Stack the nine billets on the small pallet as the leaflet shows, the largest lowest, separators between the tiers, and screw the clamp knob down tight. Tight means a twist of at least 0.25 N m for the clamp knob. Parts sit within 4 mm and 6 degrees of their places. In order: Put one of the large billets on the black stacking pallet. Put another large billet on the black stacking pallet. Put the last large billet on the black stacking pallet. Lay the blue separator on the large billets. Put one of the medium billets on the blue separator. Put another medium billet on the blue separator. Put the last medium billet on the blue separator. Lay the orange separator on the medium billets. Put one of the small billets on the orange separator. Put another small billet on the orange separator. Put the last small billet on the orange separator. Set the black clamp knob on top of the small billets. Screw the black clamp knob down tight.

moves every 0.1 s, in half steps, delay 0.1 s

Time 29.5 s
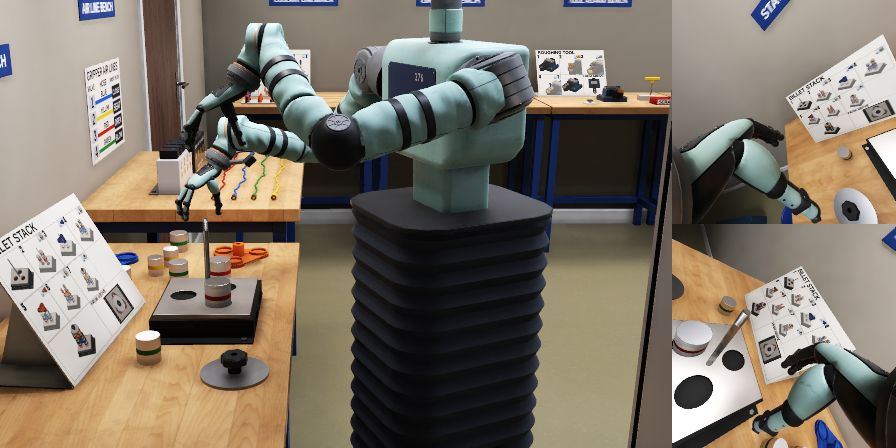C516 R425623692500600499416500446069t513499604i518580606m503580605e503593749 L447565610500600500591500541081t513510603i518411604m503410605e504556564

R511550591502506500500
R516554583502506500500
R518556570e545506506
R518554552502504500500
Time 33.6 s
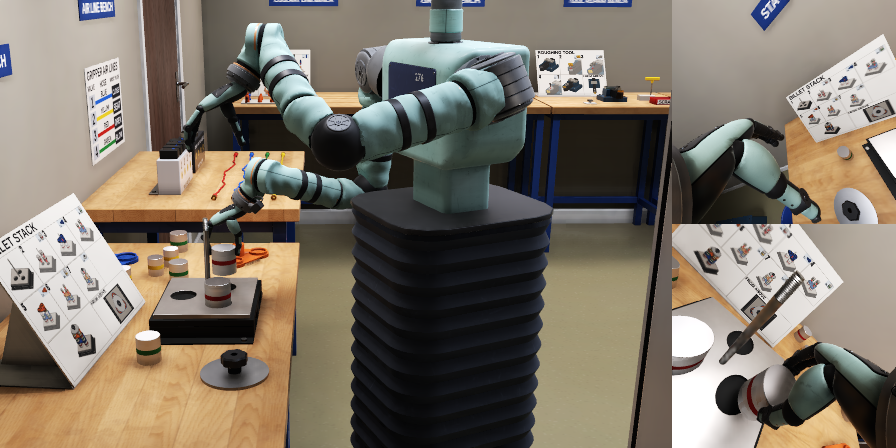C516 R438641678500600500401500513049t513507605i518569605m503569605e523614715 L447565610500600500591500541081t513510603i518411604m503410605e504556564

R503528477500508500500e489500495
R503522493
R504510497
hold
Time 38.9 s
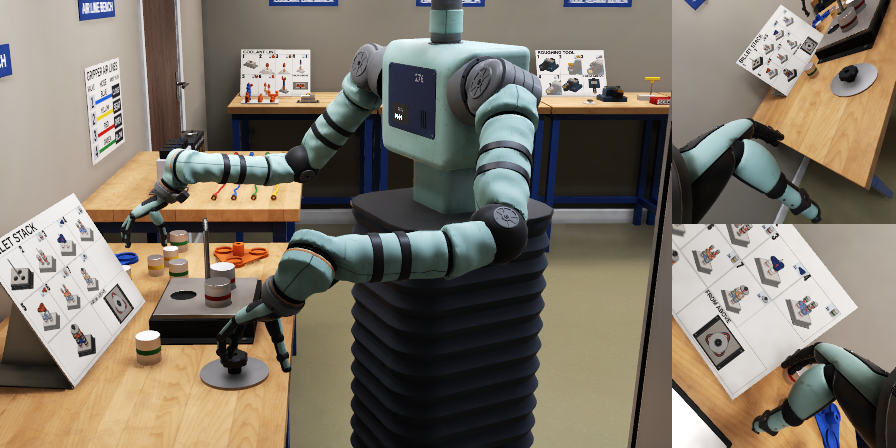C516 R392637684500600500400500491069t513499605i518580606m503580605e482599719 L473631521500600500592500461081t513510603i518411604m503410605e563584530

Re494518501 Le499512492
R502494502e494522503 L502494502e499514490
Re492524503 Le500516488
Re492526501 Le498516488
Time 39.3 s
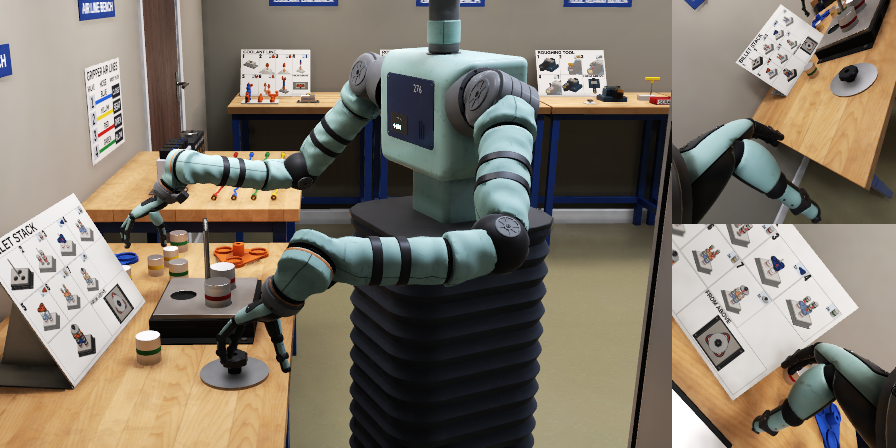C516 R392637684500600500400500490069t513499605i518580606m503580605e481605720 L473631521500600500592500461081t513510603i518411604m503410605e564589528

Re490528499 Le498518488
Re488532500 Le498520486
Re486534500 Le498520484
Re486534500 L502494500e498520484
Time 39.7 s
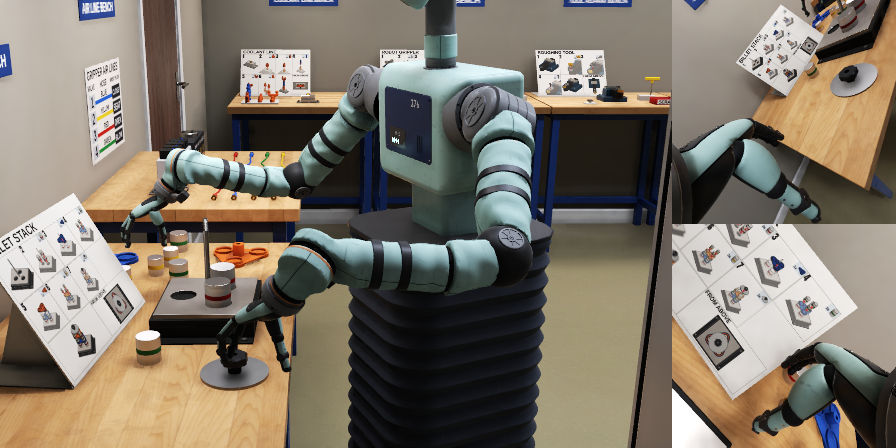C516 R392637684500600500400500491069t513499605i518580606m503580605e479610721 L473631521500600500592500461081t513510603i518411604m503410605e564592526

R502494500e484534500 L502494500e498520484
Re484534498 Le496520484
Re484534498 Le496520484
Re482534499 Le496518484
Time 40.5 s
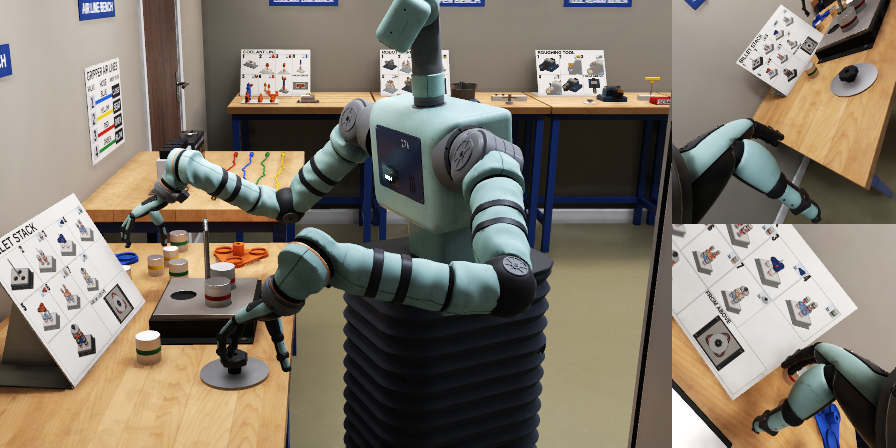C516 R392637684500600500400500491069t513499605i518580606m503580605e473626721 L473631521500600500592500461081t513510603i518411604m503410605e564601518

Re477532495 Le494518485
R502496502e475532493 Le494518485
Re473532494 Le492518485
Re471532494 Le492518485
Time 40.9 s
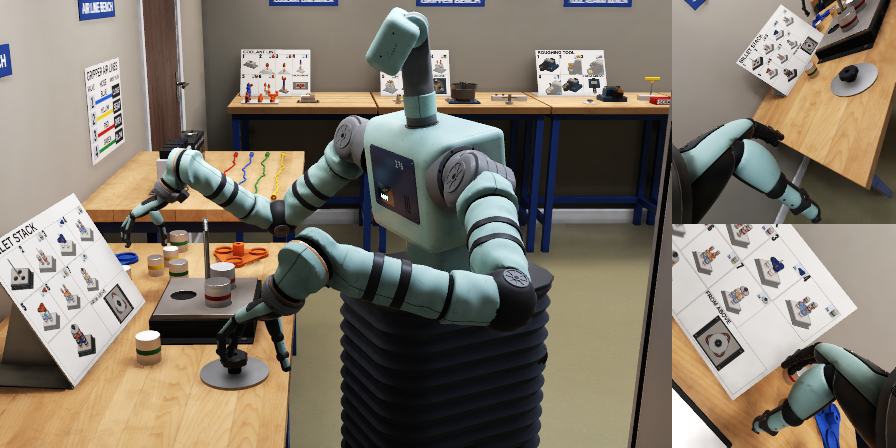C516 R392637684499600500400499491069t513499605i518580606m503580605e468633720 L473631521500600500592500461081t513510603i518411604m503410605e564604515

Re471532494 Le492518485
Re469530494 Le492518485
Re467528495 Le492518487
R502498502e467528497 Le490516487
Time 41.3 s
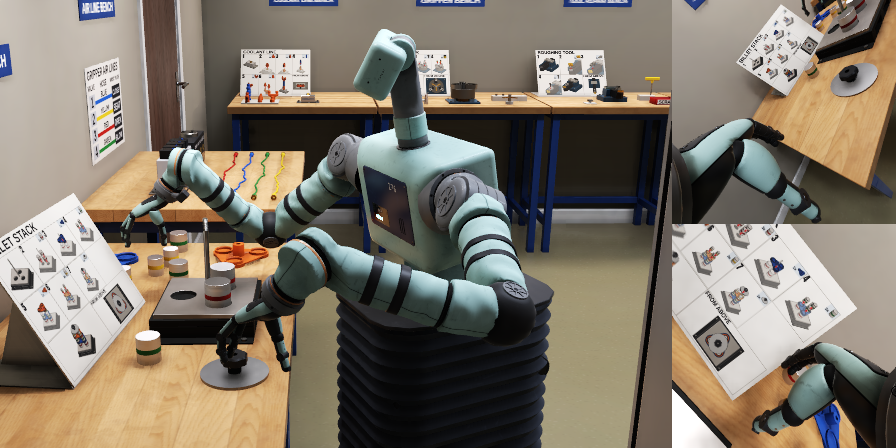C516 R392637684500600500400499491069t513499605i518580606m503580605e462641719 L473631521500600500592500461081t513510603i518411604m503410605e563608511

Re465524499 L502498502e490516487
Re466520503 Le490518487
Re471514506 Le491516491
R502498500e475508510 Le491512493
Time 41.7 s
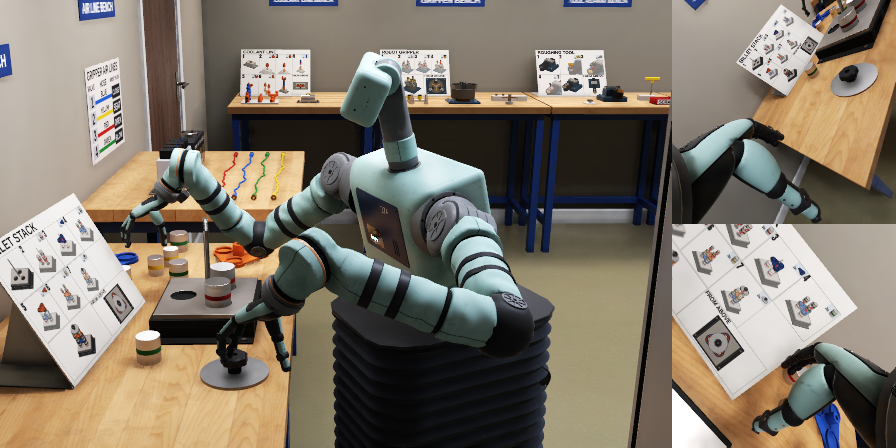C516 R392637684499600500400499491069t513499605i518580606m503580605e455646720 L472631521500600500592500461081t513510603i518411604m503410605e562611508

R502498502e479504511 L502498502e491510493
Re483504508 L502500502e491512495
Re487504506 Le491510495
R502500500
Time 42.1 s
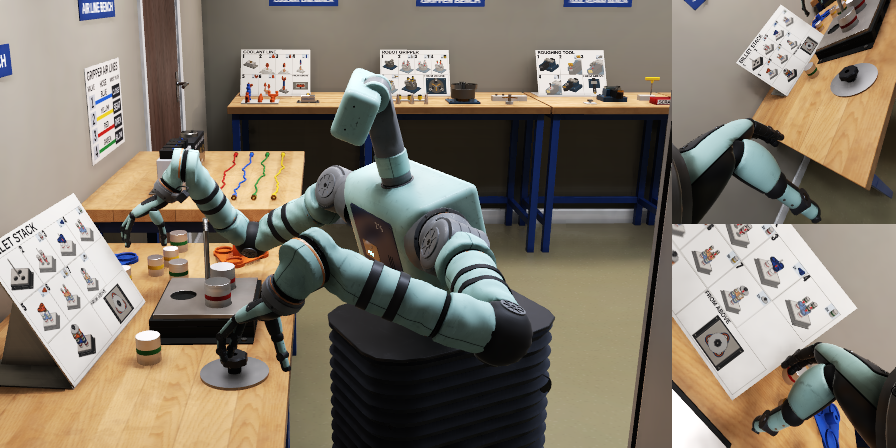C516 R392637684499600500400499491069t513499605i518580606m503580605e449647723 L472631521500600500592500461081t513510603i518411604m503410605e561614507

Re492502503 L502502500e492508497
R502500502 Le490510497
hold
hold
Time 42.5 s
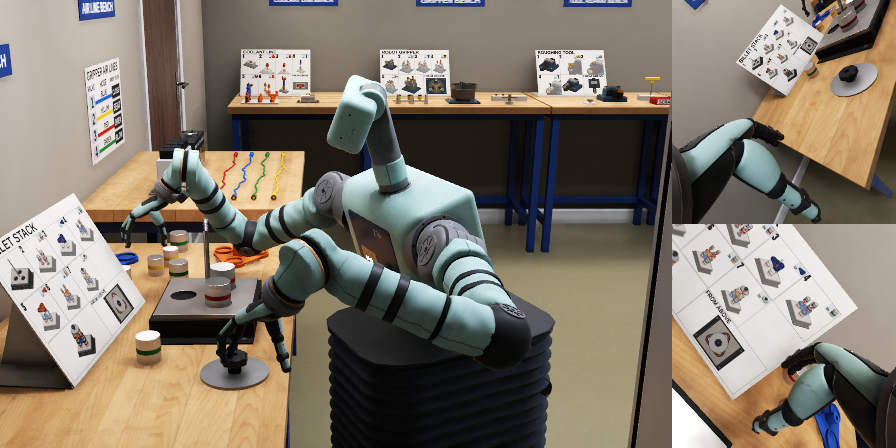C516 R392637684500600500400500491069t513499605i518580606m503580605e448647725 L473631521500600500592500461081t513510603i518411604m503410605e561614506

L502498502
hold
hold
hold
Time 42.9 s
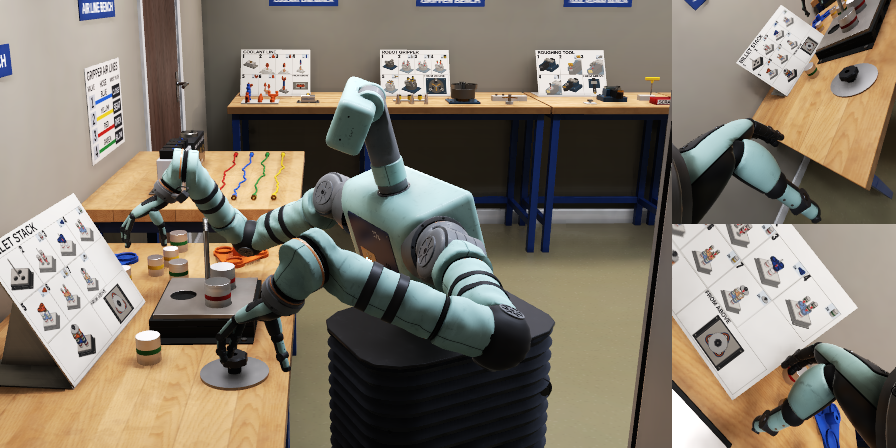C516 R392637684500600500400500491069t513499605i518580606m503580605e448647725 L472631521500600500592500461081t513510603i518411604m503410605e561614506

Re501492508
Re505472532
Re506458544
Re508452545
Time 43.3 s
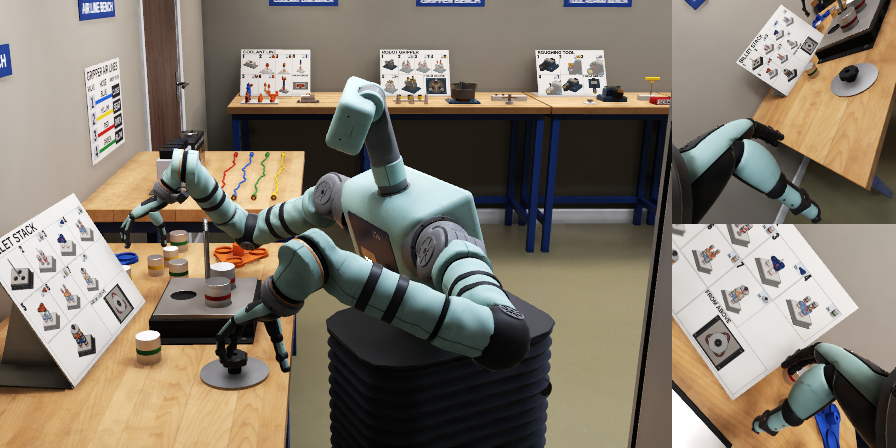C516 R392638684500600500400500491069t513499605i518580606m503580605e449644729 L472631521500600500592500461081t513510603i518411604m503410605e561614506

Re507458533
hold
hold
hold
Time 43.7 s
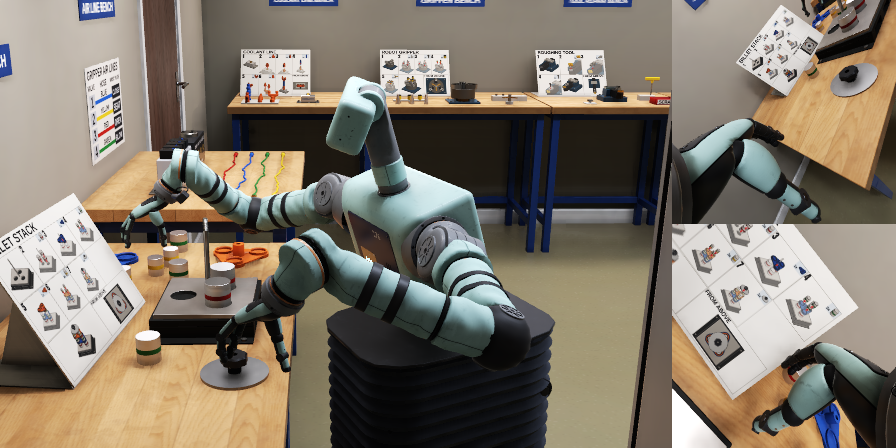C516 R392638684500600500400500491069t513499605i518580606m503580605e451636737 L472631521500600500592500461081t513510603i518411604m503410605e561615506

R491498521500498500500
R476500544500494500500
R455502553500492500500
R437504555500492500500
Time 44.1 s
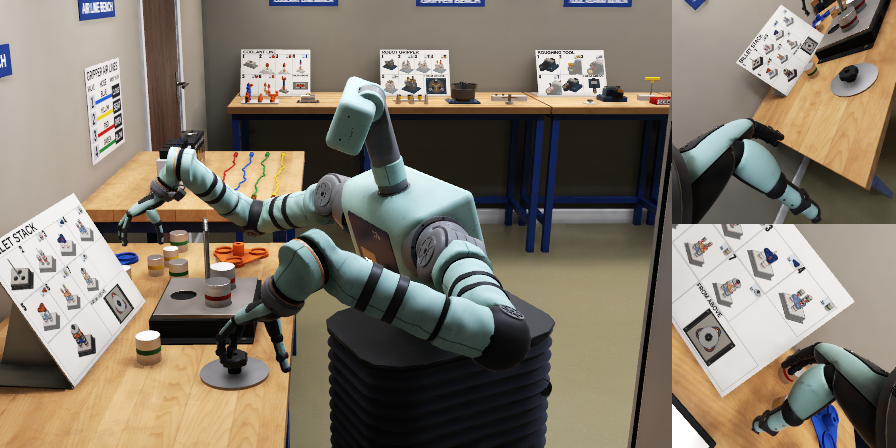C516 R388638690500600500401500488069t513499605i518580606m503580605e452637737 L472631521500600500592500461081t513510603i518411604m503410605e561615506

R424504547500490500500e476514461
R414504536502488502500
R411504527502486502500
R410504519500486502500
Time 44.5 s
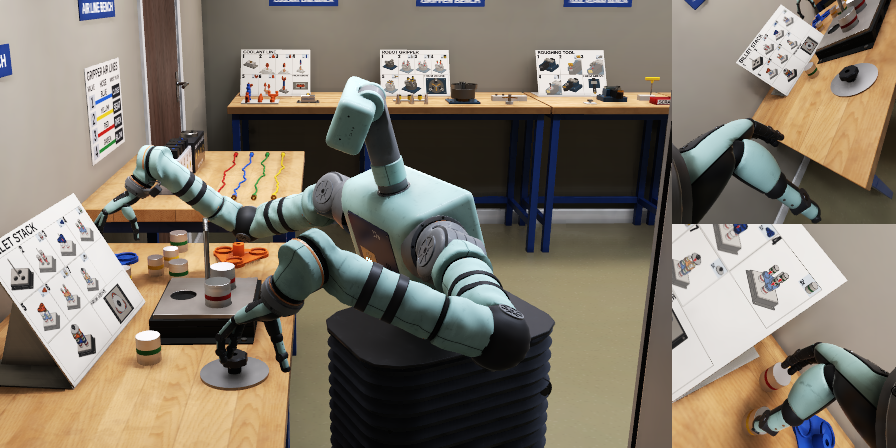C516 R370639699501600500402501479069t513499605i518580606m503580605e447639730 L472631521500600500592500461081t513510603i518411604m503410605e561615506

R415504512501486504500
R424506507503488504500
R442514504503492504500
R462522501501494504500
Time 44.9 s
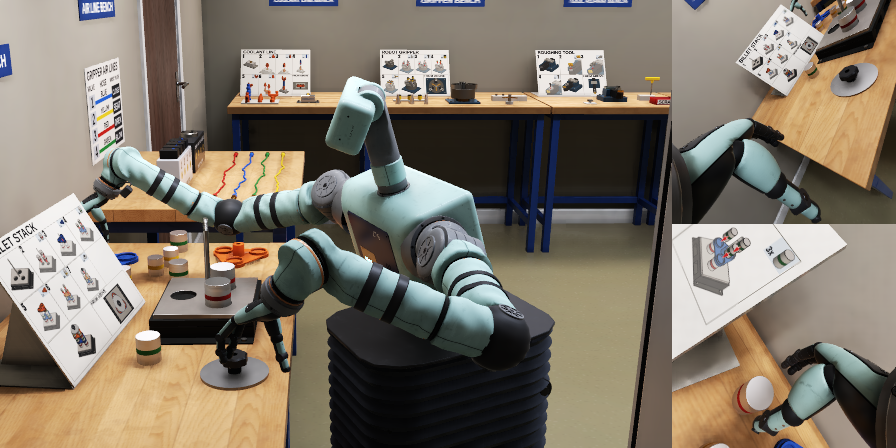C516 R352642702502600500405502469069t513499605i518580606m503580605e438631719 L472631521500600500592500461081t513510603i518411604m503410605e561615506

R482526501
R496522501
R502512500
hold
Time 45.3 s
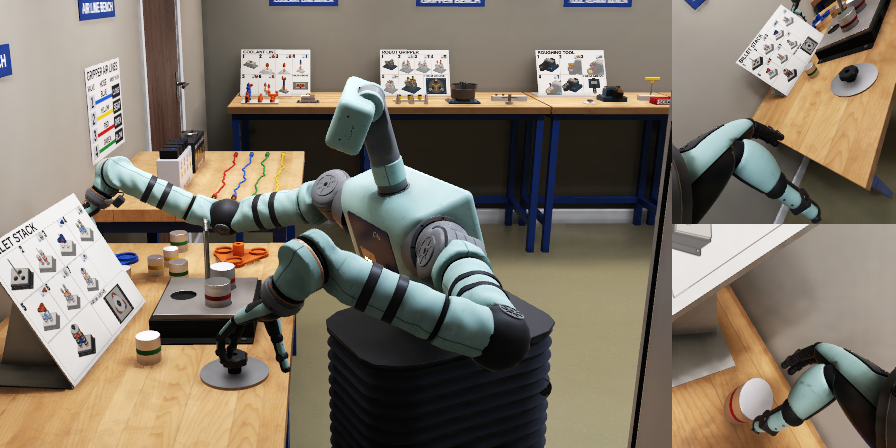C516 R348647702501600500406500467069t513499605i518580606m503580605e436630716 L472631521500600500592500461081t513510603i518411604m503410605e561614506

hold
hold
hold
R502520502i500501500
R504544501t500505501i500498500m500498500
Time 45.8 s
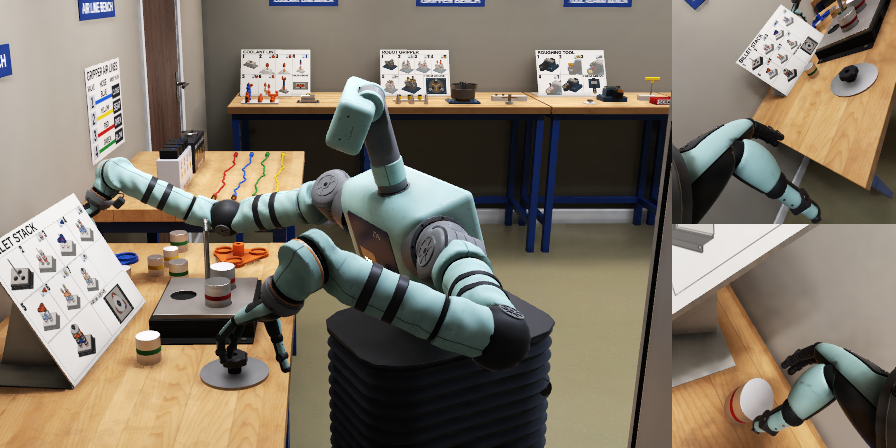C516 R348648702500600500406500467069t513499605i518580606m503580605e437631716 L472631521500600500592500461081t513510603i518411604m503410605e561614506

R504552499t500502500i500500499
R502548500t500503500i500499500m500499500
R502538502t500508500i500496501m500497500
R504528501t499500500i500498500m500499500
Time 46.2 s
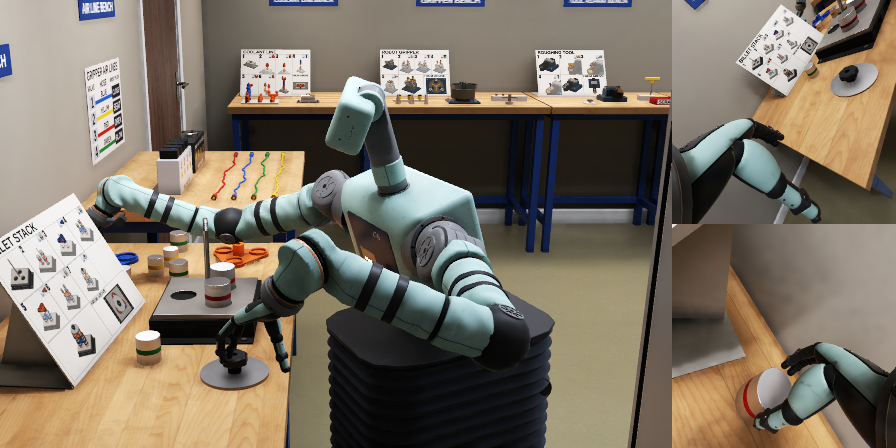C516 R348660702500600500406500467065t513502605i518580605m503579605e439636717 L472631521500600500592500461081t513510603i518411604m503410605e561615506

R504512499500498502500t500497500i500499500
Ri500501499
R502498500
hold
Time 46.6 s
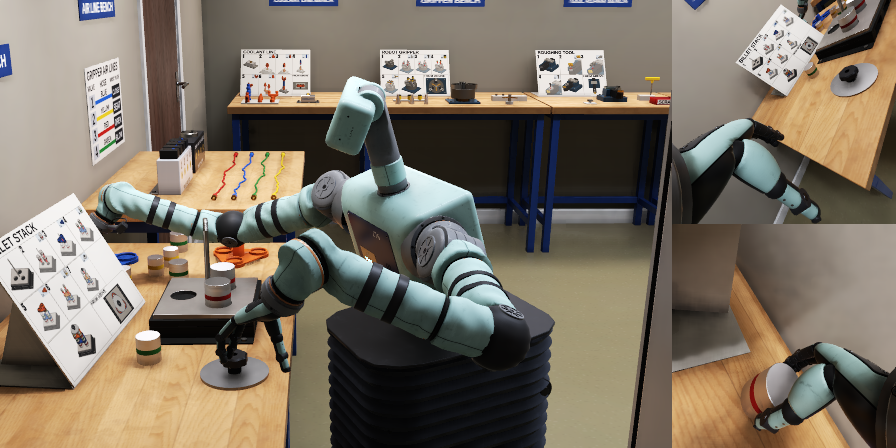C516 R348663702499600500406500466064t513501605i518577605m503578605e440638717 L472631521500600500592500461081t513510603i518411604m503410605e561614506

hold
Re499488508
Re499474522
Re500468528
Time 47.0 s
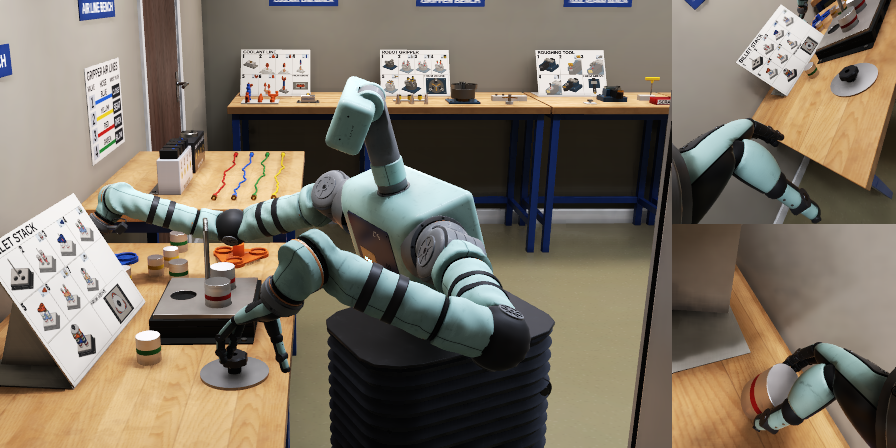C516 R348663702500600500406500466065t513501605i518578605m503578605e440638718 L472631521500600500592500461081t513510603i518411604m503410605e561614506

R504494501500500500500e500464526
Re499464522
Re498464516
R502498502
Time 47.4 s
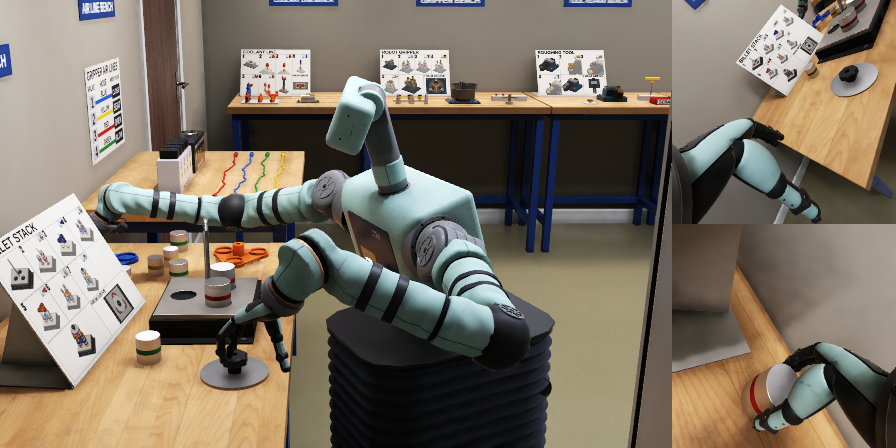C516 R348663702500600501406500467065t513500605i518578605m503578605e440630725 L472631521500600500592500461081t513510603i518411604m503410605e561614506

hold
hold
Rt500498500i500499500
Rt500504500i500493500m500494500
Rt500510500i500488500m500489500
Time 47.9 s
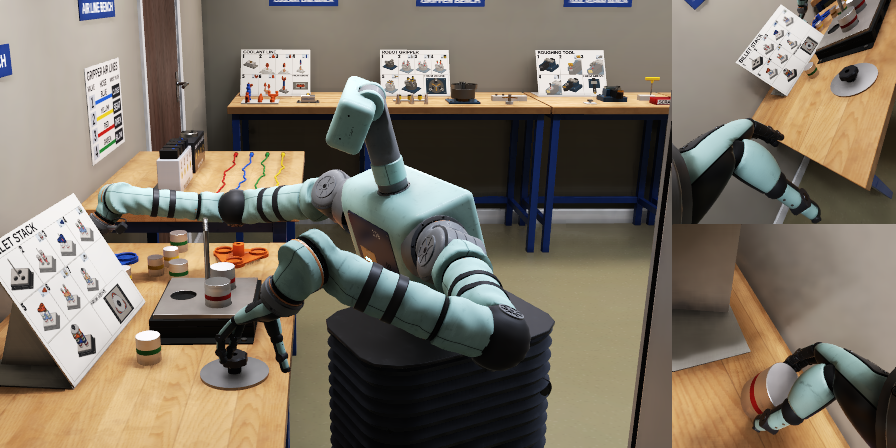C516 R348663702500600500406500466065t513500605i518577605m503578605e441628726 L472631521500600500592500461081t513510603i518411604m503410605e561614506

Ri500488500m500488500
Rt500509499i500499500m500495499
Rt500498500i500499500m500500499
Rt500507500i500494500m501498499
Rt501515499i499488499m501495499
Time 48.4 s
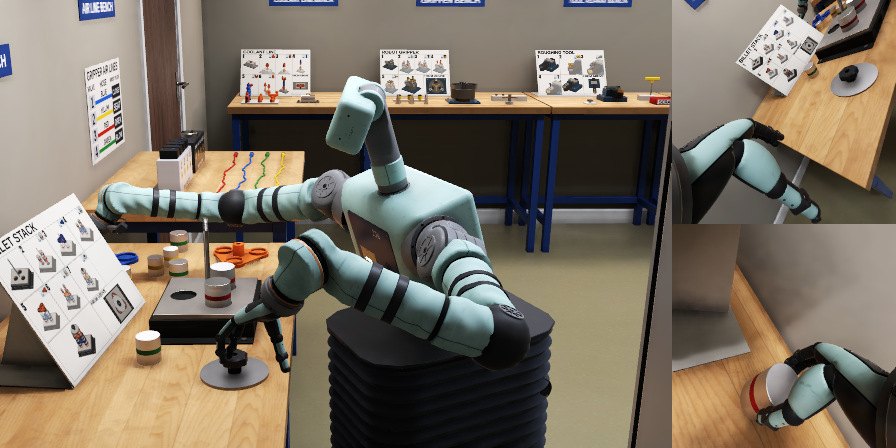C516 R348663702500600500406500466052t513505605i518570605m503569605e441628726 L472631521500600500592500461081t513510603i518411604m503410605e561614506

Rt501520498i499486498m500493499
hold
Rt501520498i500486498m500492499
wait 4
R504478499
R504452501500496500500
R517426508500488500500
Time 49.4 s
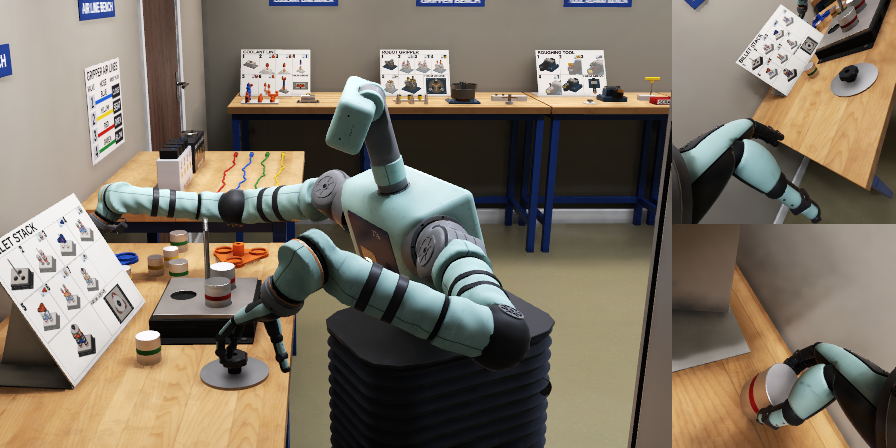C516 R348662702500600500406500466049t513507605i518568605m503568605e441627726 L472631521500600500592500461081t513510603i518411604m503410605e561614506

R538410515500482500500
R561412516500476500500e525464547
R580426511498474500500e539466561
R591440499498470498500e547470560
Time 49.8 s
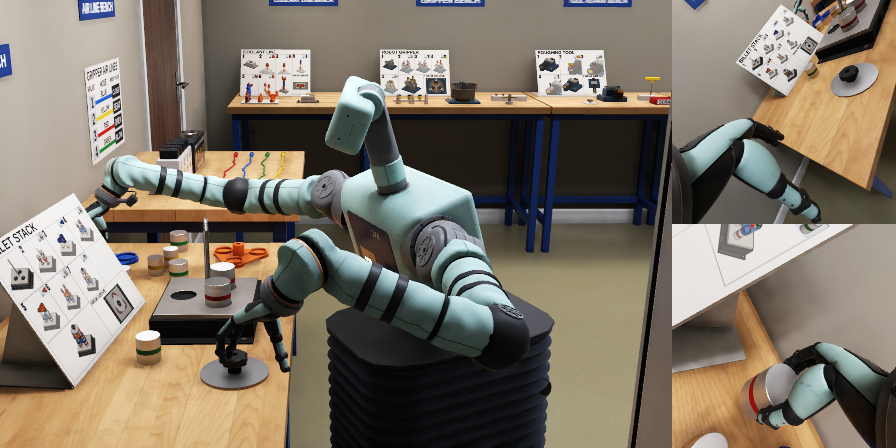C516 R357643704499600501412499452049t513507605i518568605m503568605e447618738 L472631521500600500592500461081t513510603i518411604m503410605e561615506

R594450482500466498500
R594460468500466498500
R593468458499464496500
R590476451499464496500
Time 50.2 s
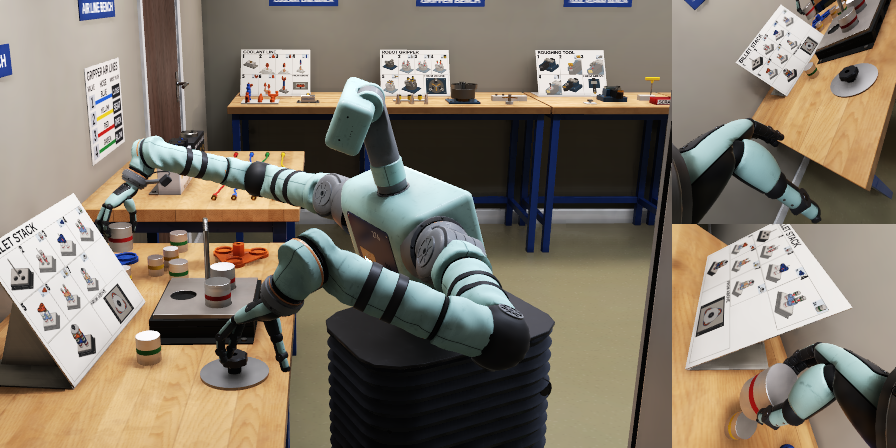C516 R375635701498600501424499434049t513506605i518568605m503568605e455613747 L472631521500600500592500461081t513510603i518411604m503410605e561615506

R585482443498464498500
R582490438498462498500
R581498432499462496500
R578506426499466496500
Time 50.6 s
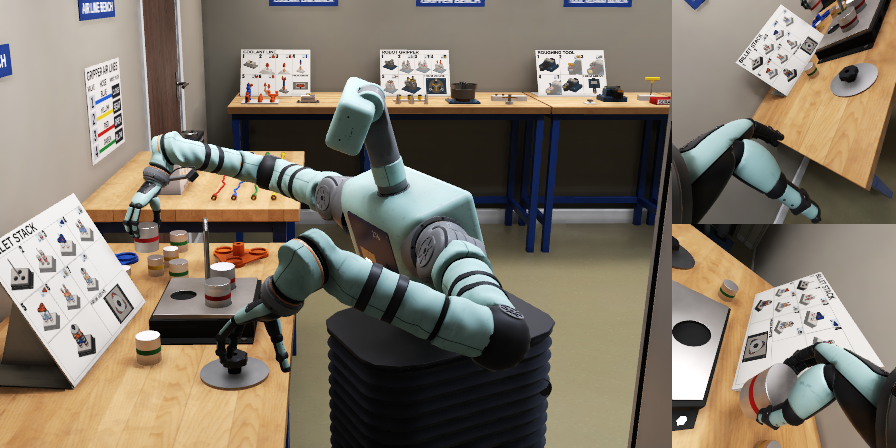C516 R393632688498600501446500416049t513507605i518568605m503568605e460610751 L472631521500600500592500461081t513510603i518411604m503410605e561615506

R574514425498468498500e486524490
R568522428498470498500e479532483
R561528431498474498500
R550532440498478498500
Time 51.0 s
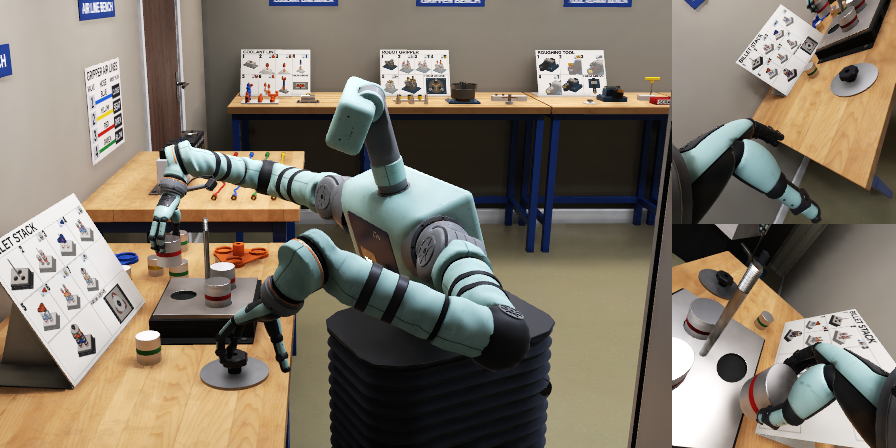C516 R409636672499600501468500405049t513507605i518568605m503568605e458614749 L472631521500600500592500461081t513510603i518411604m503410605e561614506

R538534454498482498500
R524534470500488500500
R512530488t502520497i499486498
R506518497498498498500
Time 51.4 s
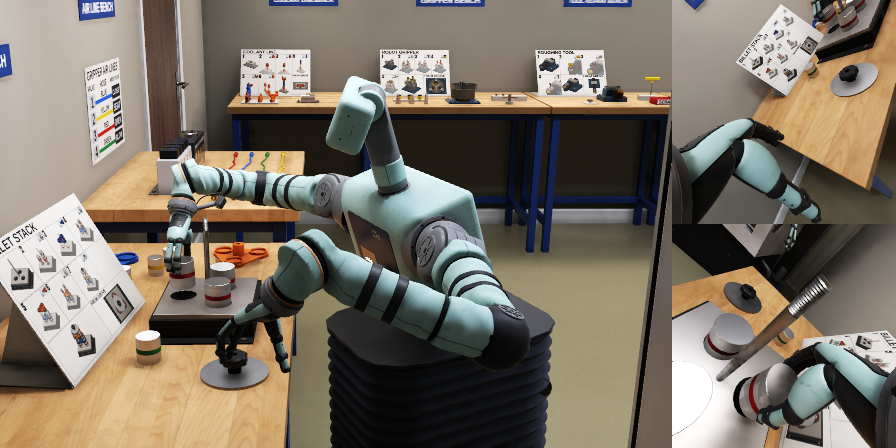C516 R417645662500600501481501402049t513507605i518568605m503568605e455620746 L472631521500600500592500461081t513510603i518411604m503410605e561615506

hold
hold
R502496502
R502502500
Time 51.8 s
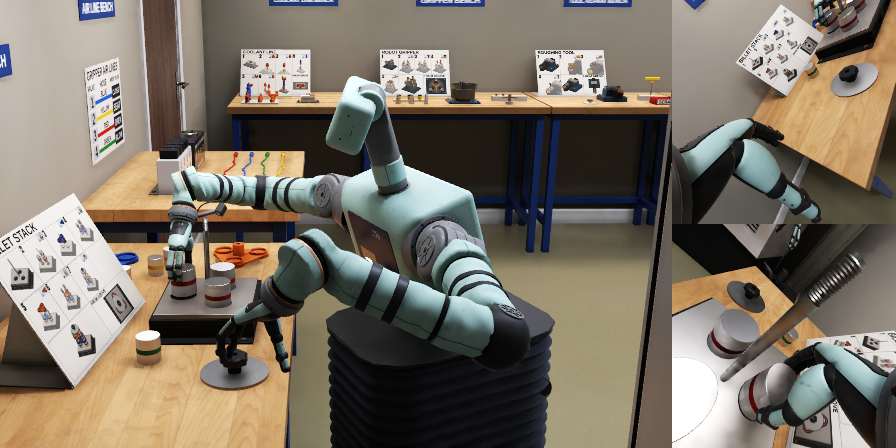C516 R417648661500600500481500402049t514506605i518568605m503568605e455623745 L472631521500600500592500461081t513510603i518411604m503410605e561614506

R502506498
R502512498
R502514500
R502508502
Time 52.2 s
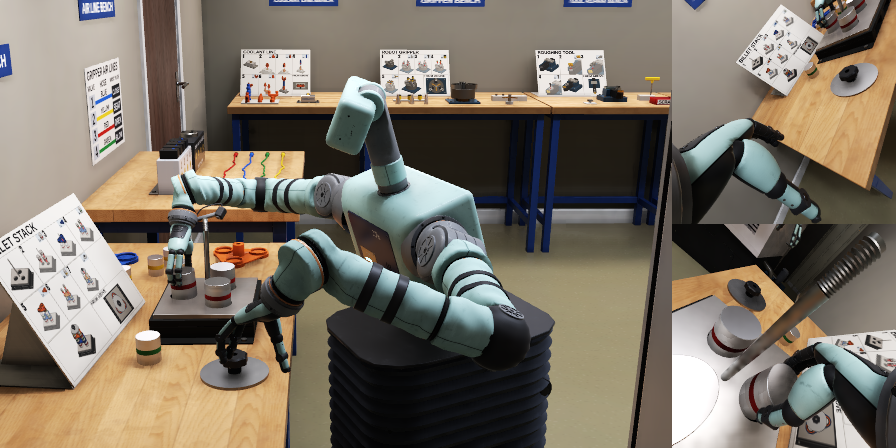C516 R417651661500600500481500402049t513507604i518568605m503568605e455625745 L472631521500600500592500461081t513510603i518411604m503410605e561614506

hold
hold
hold
R502492502
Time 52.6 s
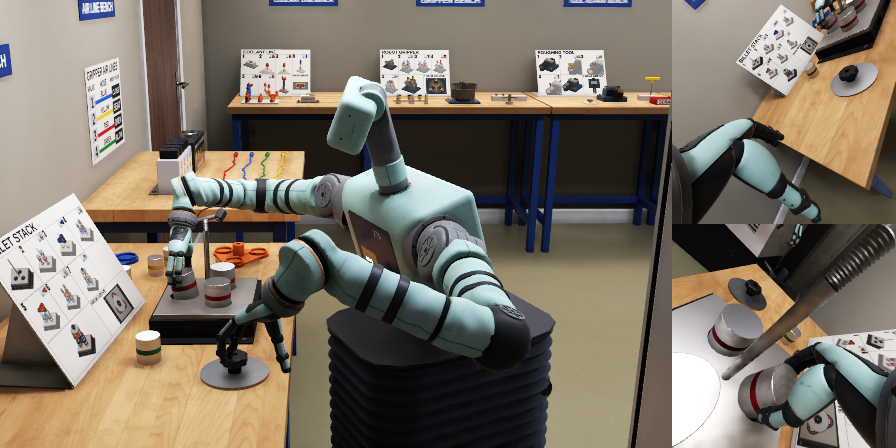C516 R417651661500600500481500402049t513507604i518568605m503568605e455625745 L472631521500600500592500461081t513510603i518411604m503410605e561615506

R502480502
R502482502
R502488502
R502492502500500502500
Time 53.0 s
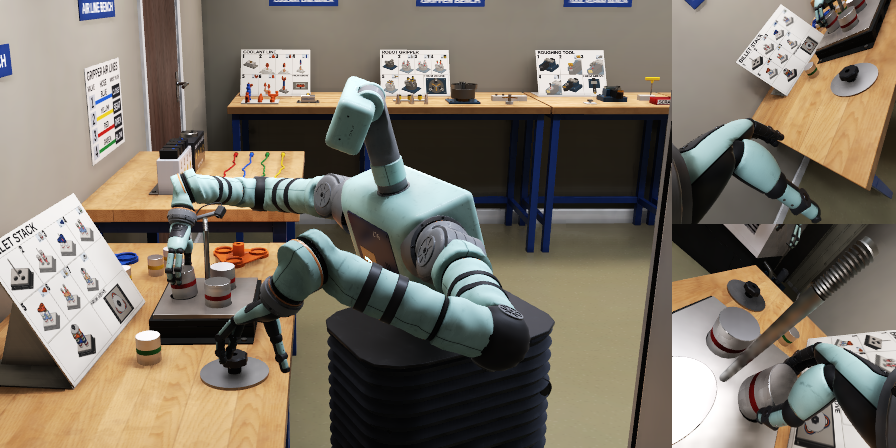C516 R417649661501600500481500402049t514506604i518568605m503567605e455623745 L472631521500600500592500461081t513510603i518411604m503410605e561615506

hold
hold
R502494502499500504500
R504494501499500506500
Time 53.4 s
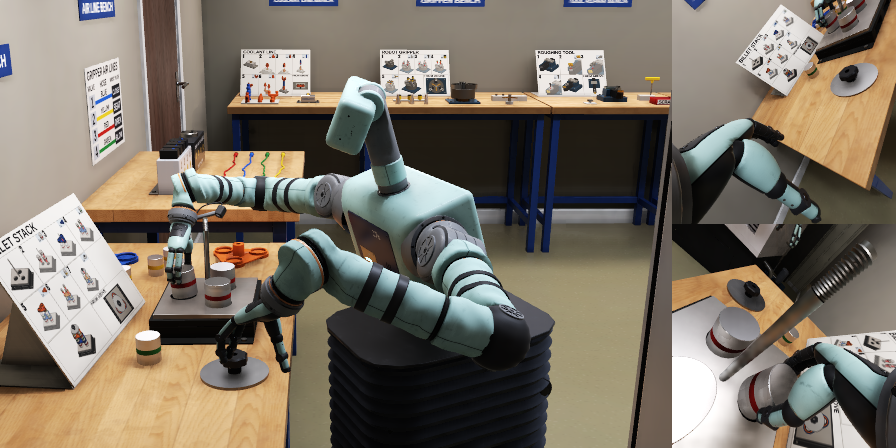C516 R417649661499600500481500402049t514506604i518568605m503567605e455623745 L472631521500600500592500461081t513510603i518411604m503410605e561615506

R504496501499500508500
R502496502497500508500e504518499
R502496502497500508500t500520498m501494499
R502498500499500508500
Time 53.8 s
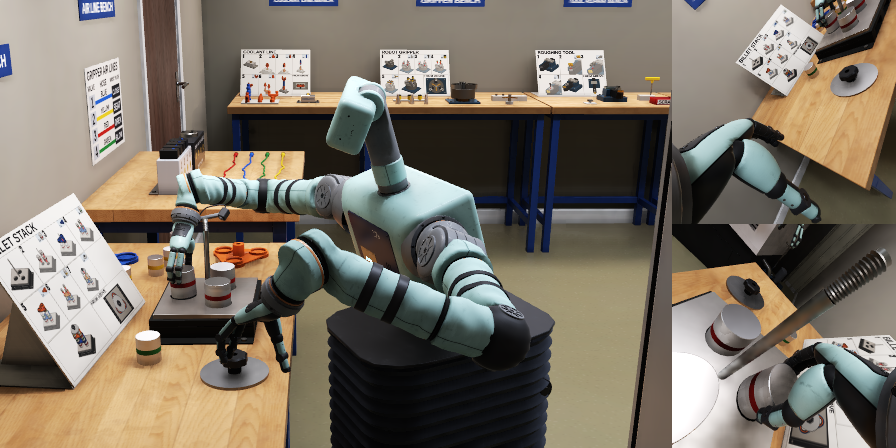C516 R417649661493600498482497402049t514506604i518568605m503567605e456625746 L472631521500600500592500461081t513510603i518411604m503410605e561615506

R504506501
R504512501
R502508500
hold
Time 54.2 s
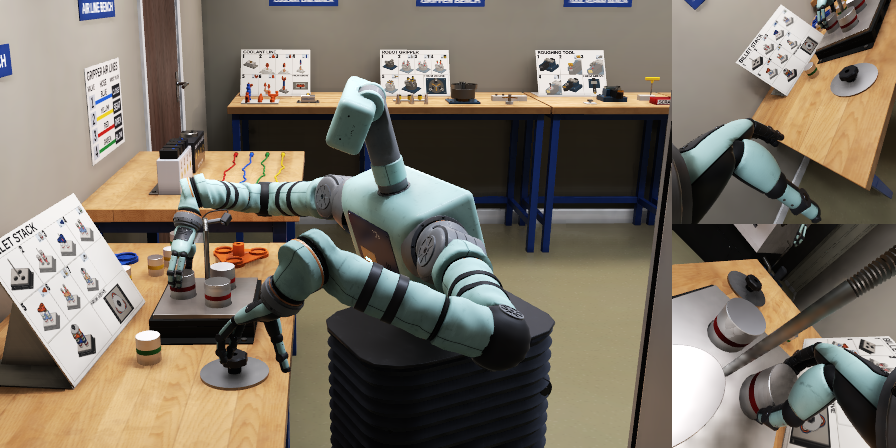C516 R417652661491600498482497402049t513506604i518568605m504568605e457627746 L472631521500600500592500461081t513510603i518411604m503410605e561615506

hold
R502498502498500502500t500516499i499490499m500495499
Rt500505500i500497500m500498500
R502498502500500500500t500499500i500501500m500501500
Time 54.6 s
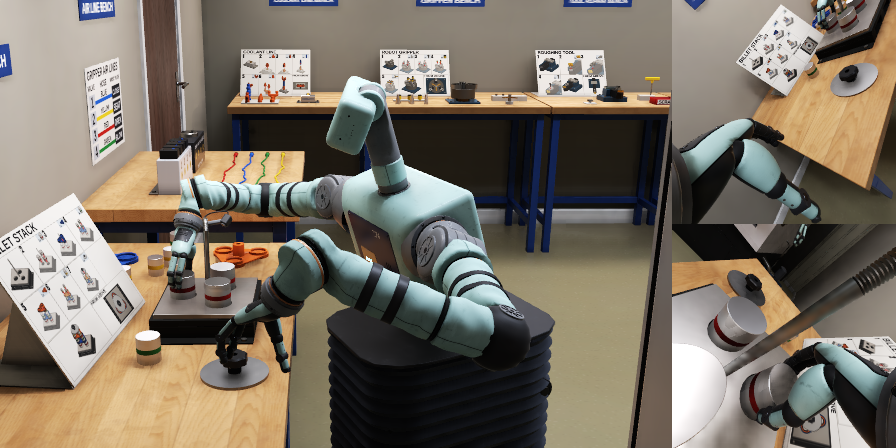C516 R417652661490599498482496402050t513506604i518569605m503568606e458628747 L472631521500600500592500461081t513510603i518411604m503410605e561615506

Rt500499500i500501500m500501500
Rt500498500i500502500m500502500
Rt500498500i500502500m500502500
R502496502t500495500i500507500m500507500
Rt500494500i500508500m500509500
Rt500497500
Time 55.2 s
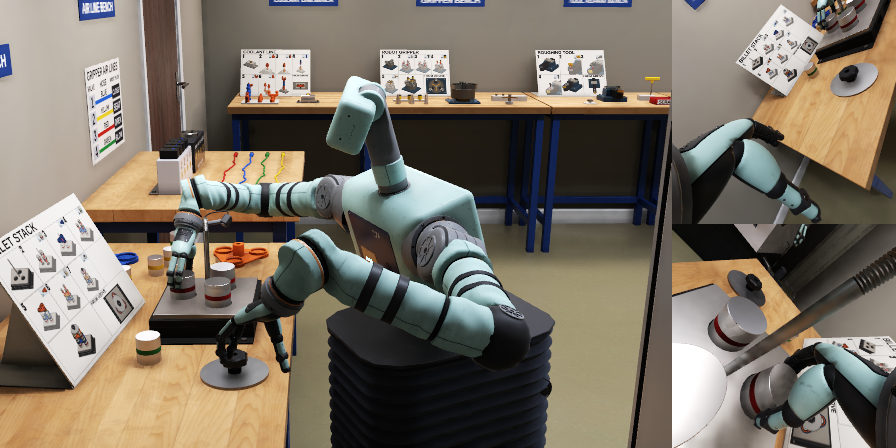C516 R417652661490599498482496402063t513500604i518576605m503575606e458628747 L472631521500600500592500461081t513510603i518411604m503410605e561615506

hold
hold
Rt500501500
R502494502
R502476502
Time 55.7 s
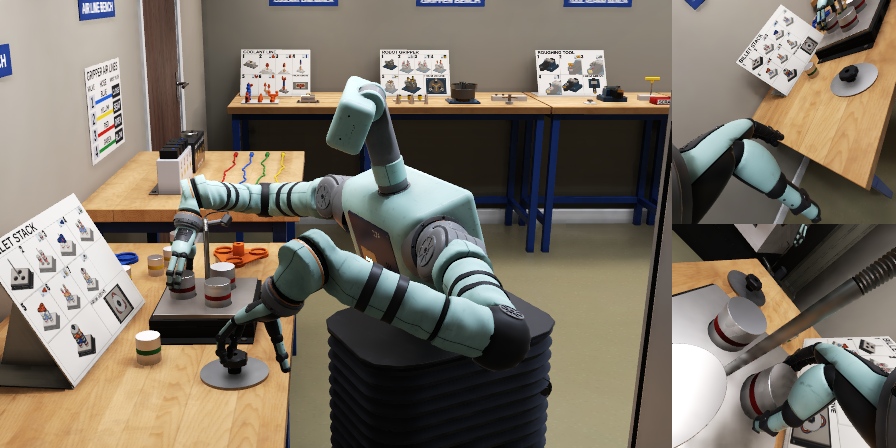C516 R417652661490599498482496402067t513499604i518579605m503579606e458628747 L472631521500600500592500461081t513510603i518411604m503410605e561615506

R500454500500502500500
R489438493499512496500
R478430485497522490500
R467436478496532488500
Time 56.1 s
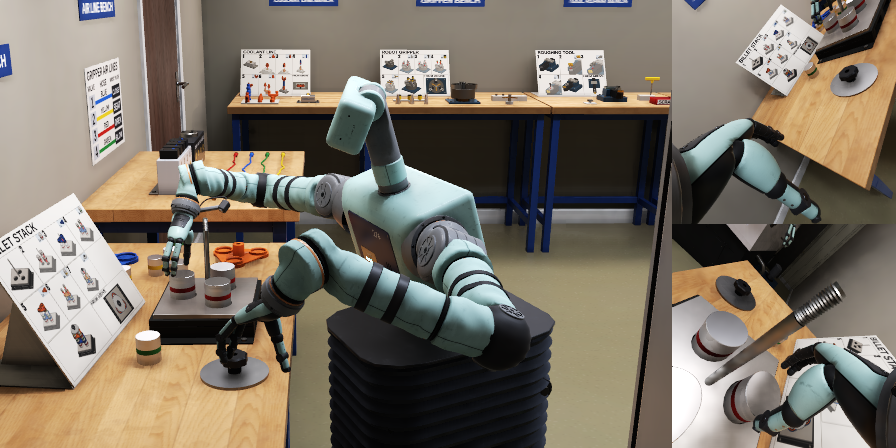C516 R415641660492600498475496403066t513500604i518579605m503579606e455621746 L472631521500600500592500461081t513510603i518411604m503410605e561615506

R460450473496540486500t500504500i500497500m500498500
R458458474494538487500t500509500i500492500m500492500
R462462475493532491500t500506500i500490500m500490500
R469468478495526495500t500505500i500495500m500495500
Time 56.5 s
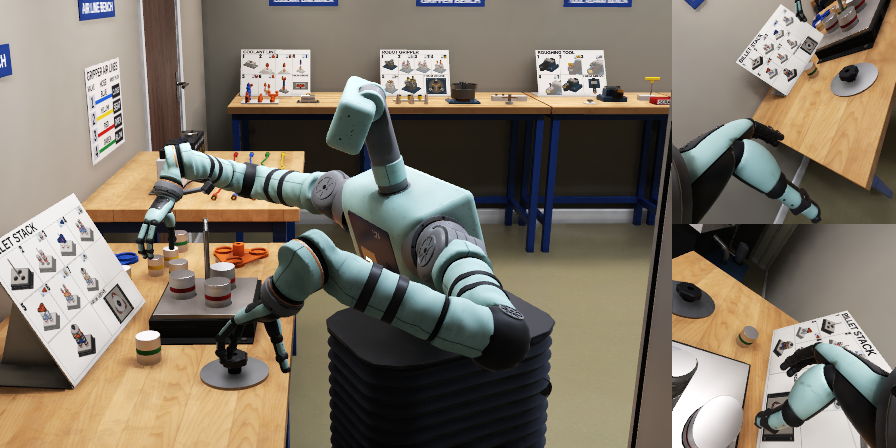C516 R406631654502600496450498414056t513505604i518574605m503574606e447613739 L472631521500600500592500461081t513510603i518411604m503410605e561615506

R475474483495518497500t500501500i499500500
R487484492496510499500t500506500i500497500m500499499
Rt500502500i500498500m500497500
Rt500504500i500497500m500498500
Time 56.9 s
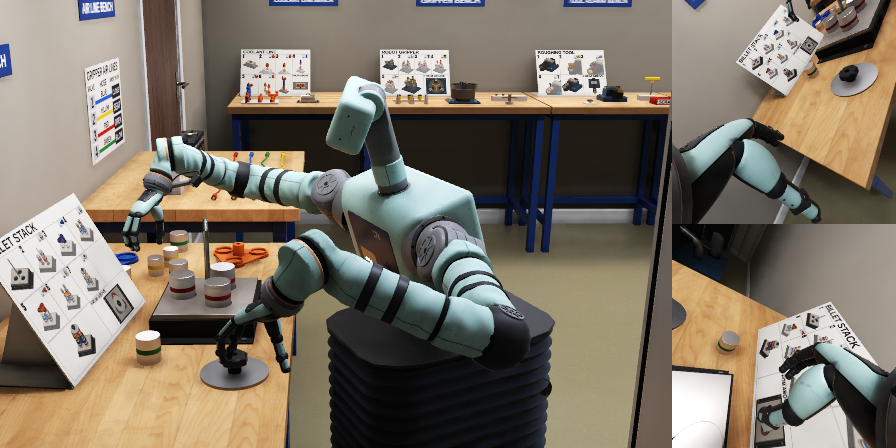C516 R402627650504600493440497420048t513509604i518569605m503570605e443611734 L472631521500600500592500461081t513510603i518411604m503410605e561615506

Rt500511499i500493499m500495499
Rt500501500i500499500m500499500 B500499499
Ri500501500 B499493492
B498481480
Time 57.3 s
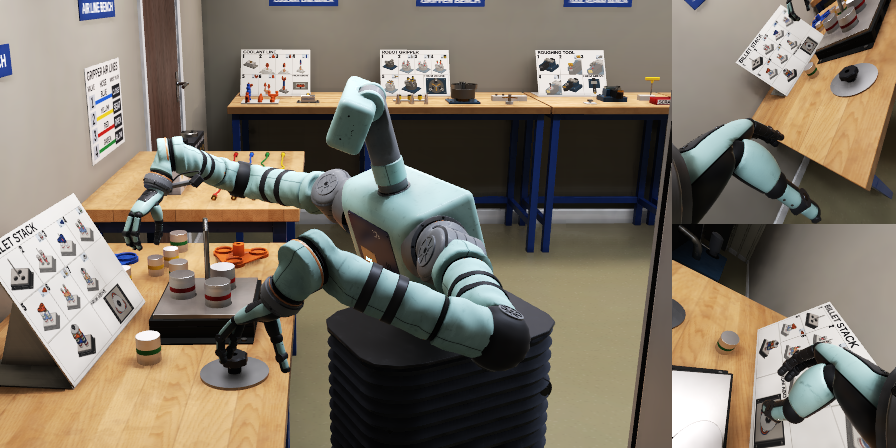C516 R402627651504600493439497420039t513515604i518565605m503567605e443611734 L472632521500600500592500461081t513510603i518411604m503410605e561615506

Ri500502500m500501500 B496467466
B494456454
Rt500499500 B492448444
B491443439
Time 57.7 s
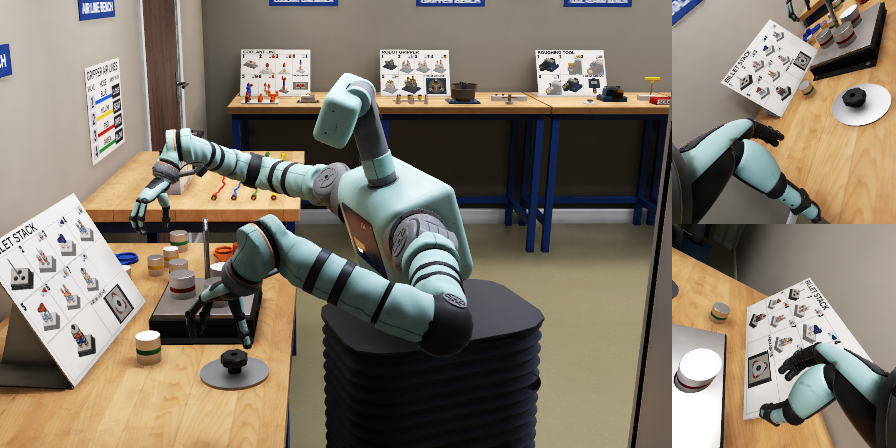C516 R398627685503600492430497428044t513511604i518568605m503568605e449611759 L453631548500600500587500450081t513510603i518411604m503410605e543614520

B491441437
B491443439
B492448444
B493456453
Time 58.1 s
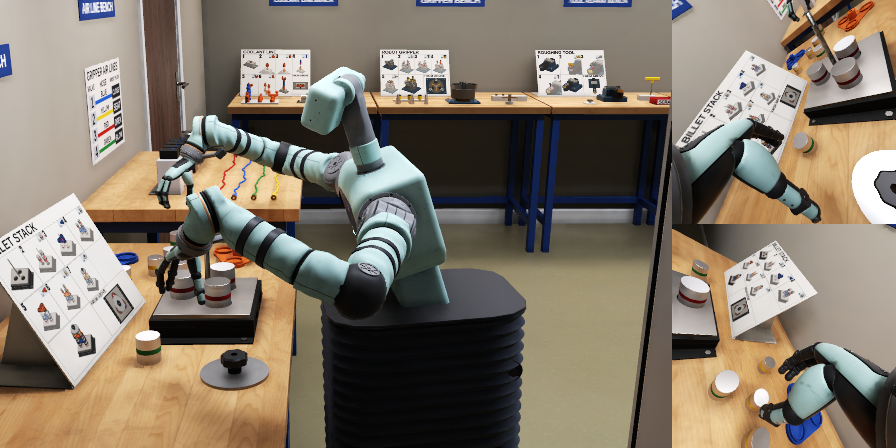C516 R403627740502600492418497443045t513511604i518568605m503568605e466611802 L430631595500600500576500435081t513510603i518411604m503410605e513614550

B495467465
R503494490502500500500 B498480479
hold
hold
